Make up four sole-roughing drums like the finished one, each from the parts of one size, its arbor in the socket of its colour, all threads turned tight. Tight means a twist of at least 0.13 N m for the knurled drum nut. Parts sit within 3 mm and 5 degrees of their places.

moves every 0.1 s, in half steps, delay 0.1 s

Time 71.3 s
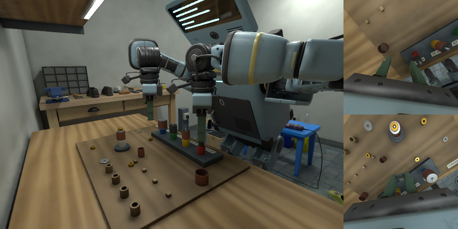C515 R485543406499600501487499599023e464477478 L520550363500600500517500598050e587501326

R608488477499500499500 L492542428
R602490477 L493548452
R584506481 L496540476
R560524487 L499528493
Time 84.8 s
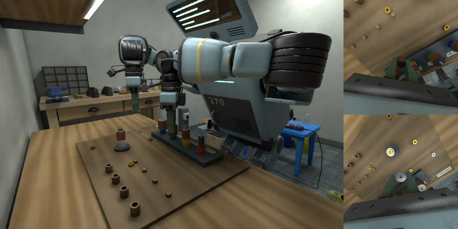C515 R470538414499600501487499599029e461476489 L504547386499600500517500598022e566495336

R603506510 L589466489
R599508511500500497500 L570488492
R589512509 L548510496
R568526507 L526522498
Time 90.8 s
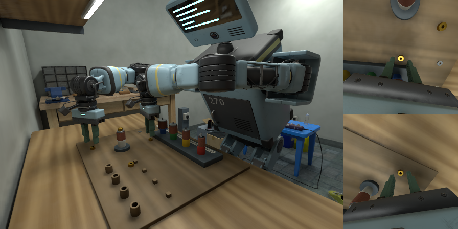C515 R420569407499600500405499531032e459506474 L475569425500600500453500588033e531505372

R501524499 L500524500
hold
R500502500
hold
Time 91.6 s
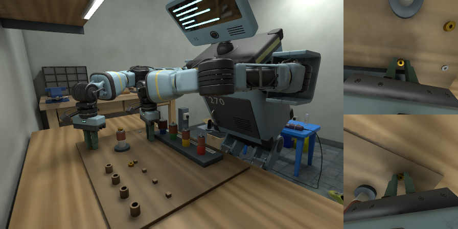C515 R421573407499600500405499531017e459508474 L475573425500600500453500588017e530506372

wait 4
R500486500 L500488500
R500468500 L500470500
R500440500 L500442500
R503422500500498500500 L501420501
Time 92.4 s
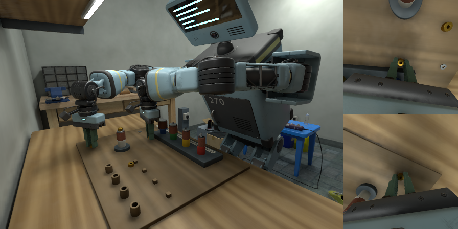C515 R420568407499600500405499531017e459504474 L475569425500600500453500588017e531503372

R504412502500482500500 L500408500500496500500e504448502
R510418504501462499500 L504410496500492500500e508448500
R531438512501440499500 L519424488500482500500e516452488
R553462521503420500500e485468551 L536446477501472499500
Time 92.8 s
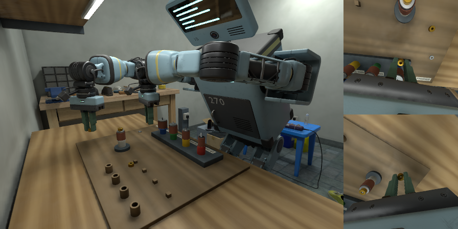C515 R422551408499600499401499511017e458496478 L476550424499600500449500586017e533493371

R567480527501410499500 L550466466501466499500
R572486526501406499500 L560482459500464500500
R576496527503402497500 L565494458499464499500
R576492527503400497500 L565492455499462499500
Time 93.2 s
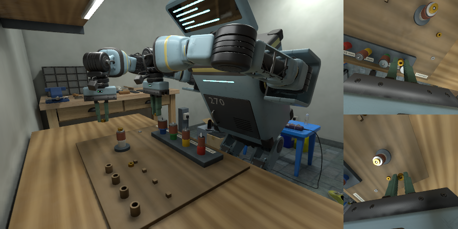C515 R436546413499600499415499447017e455492489 L487544417499600500429499571017e542488359

R576492530501398499500 L565492455501462499500
R576494530501398499500e493496537 L566492456501462499500
R574494529501398499500e496492528 L565492458499462499500
R574492529503396497500 L563496456499462499500
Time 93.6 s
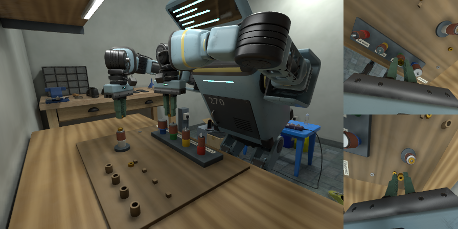C515 R452544419499600499474499403017e453491497 L501542407500600501412499548017e553486348

R574490529503396497500 L553510463500464500500
R576494527501398499500 L539526474501466499500
R574492529501398499500e498500513 L522530485500472497500
R573492530501400499500e500496508 L507526496499482499500
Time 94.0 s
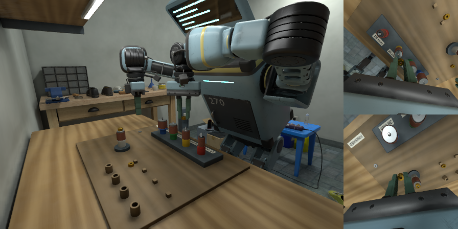C515 R468542425500600499549499413017e453492501 L511545400500600501403500524017e561487341

R574490529501402499500e500498503 L500514500500490500500
R573496527501404499500e500502497
R562510524501406499500
R545526518501412499500 L500500500
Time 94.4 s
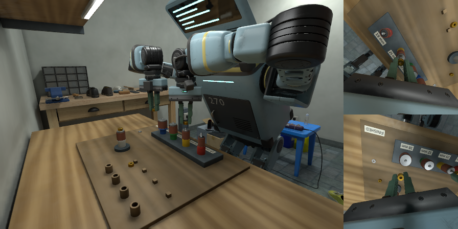C515 R484541431500600500594500467017e453492501 L511548400500600501401500517017e561488341

R524530510501430499500
R508524503501452499500
R503514500500476500500
hold
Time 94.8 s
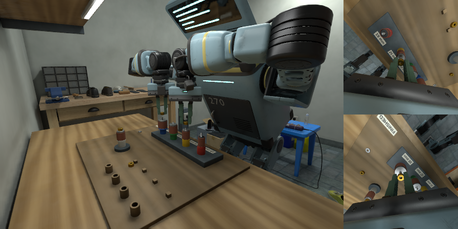C515 R488547433501600501599499512017e452497500 L511548400500600500402500517017e561488341

hold
R499500499500500500500
hold
R500500500
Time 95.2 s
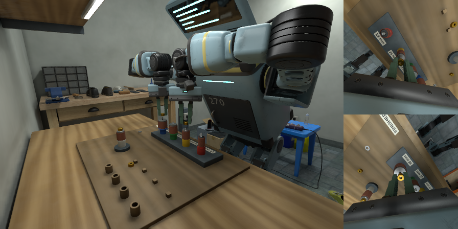C515 R488547433501600501599499514017e452497500 L511548400500600500402500517017e561488341

hold
hold
R499506501 L500508500
R497514503 L499516499
R499518501e498502504 L499520499
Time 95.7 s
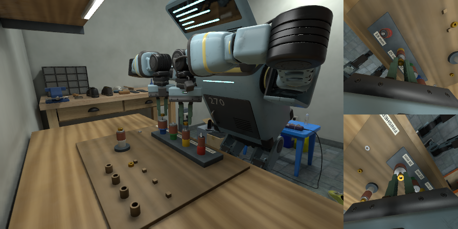C515 R488548434501600501599499514017e452498500 L511549400500600500402500517017e561489341

R500518500 L500516500
L501510501
hold
hold
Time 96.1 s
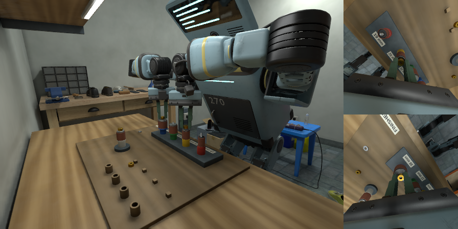C515 R488550434501600501599499514016e452498500 L511551400500600500402500517017e560489341

R500502500500544500500
R500502500500590500500 L500502500500508500500
R499502501500608500500e501488504 L500502500500546500500e500502500
R497502500500610500500 L500502500500586500500
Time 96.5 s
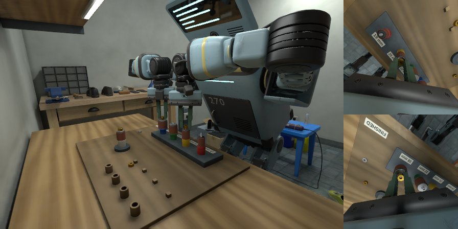C515 R488550433501600500593499464016e452497501 L511551400500600500405500530017e560490341

R497502500500610500500 L500502500500606500500
R497502500499608501500e503484503 L499502499500610500500e496518498
R499502501499610501500 L500502500500612500500
R499502501500610500500 L500502500500612500500e499510499
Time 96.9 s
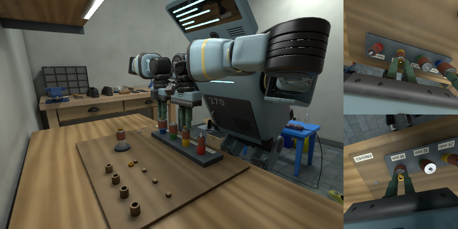C515 R488550433501600499538499407016e452494502 L511551400500600500455500589017e560493340

R499502501500608500500e504484499 L500502500500612500500
R499502501500608500500 L500502500500610500500
R499502501500610500500 L500502500500610500500
R497502503500610500500e504484502 L499502499500612500500
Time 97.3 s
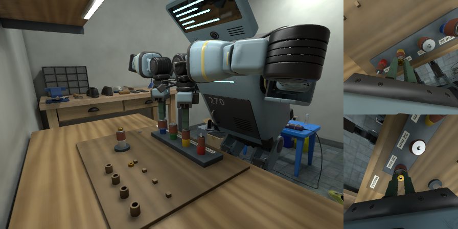C515 R488550433500600499460499408016e453492502 L511551400500600500534500594017e560496339

R497502503500608500500 L499502499500610500500
R499502501500610500500 L499502499499612501500e497510500
R499502501500610500500e506482497 L499502499499612501500
R499502501500608500500 L499502499499610501500
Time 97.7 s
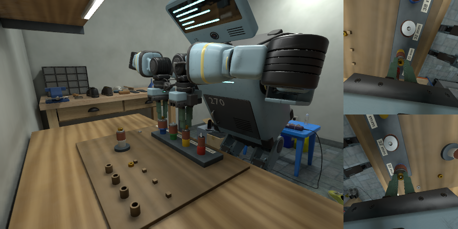C515 R488551433500600499410500456016e453489502 L511551400500600500587500549017e559498339

R499502501501610501500e506480497 L499502499500610500500
R499502501501608501500 L499502499500610500500
R497502503501608501500 L499502499499610501500e500506500
R497502503500608503500 L499502499499610501500
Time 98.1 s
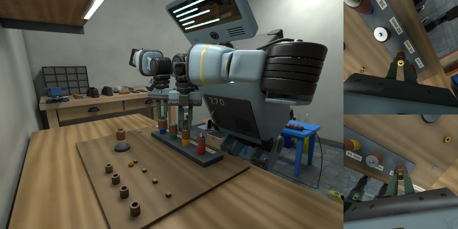C515 R488551433500600500410500543016e455484501 L512551400500600500592500460017e559501339

R496502501500610503500 L499502499500610500500
R497502503501608501500e508482500 L500502500500610500500
R497502503500608500500 L499502499500610500500e499510499
R497502503501610501500 L499502499499610501500
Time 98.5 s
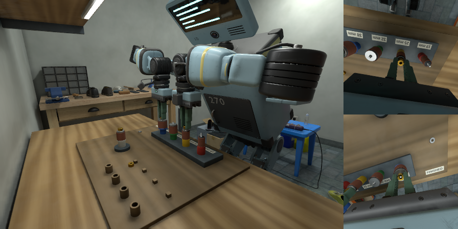C515 R488551433500600500468500595016e456480501 L512551400500600500534500406017e558504339

R497502503501610501500e510476496 L499502499499610501500
R497502503501608501500 L499502499500610500500
R497502503501608501500 L499502499499610499500e497504503
R497502503500602500511 L499502499497602500510
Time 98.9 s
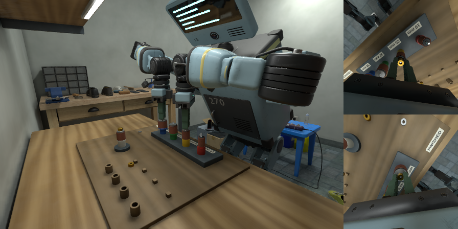C515 R488551433500600500546500589016e458475501 L512551400500600500455500410017e558506339

R497502503500566500500 L499502499499566501500
L500500500500526500500
hold
R501500499501492501500 L500500500500492500500
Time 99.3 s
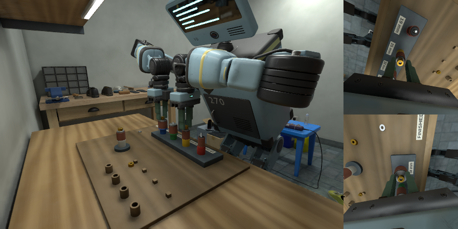C515 R488551434500600501569499572027e459474501 L511552400500600500431500428027e558506339

R501500499500454500500 L499500501500452500500
R500500500500414500500 L500500500500412500500e500492500
R500500500500394500500e494518500 L500500500500392500500
R500500500503388500500 L501500501500386500500
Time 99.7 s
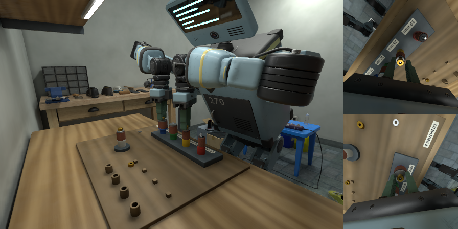C515 R488551434500600500524500597027e458477501 L511552400500600500477500403027e558505339

R501500499503388500500 L500498500500386500500e501490499
R499500499500388500500e491520503 L500500500500386500500
R500500500500388500500 L500500500500386500500
R500498500500390500500 L500498500500386500500
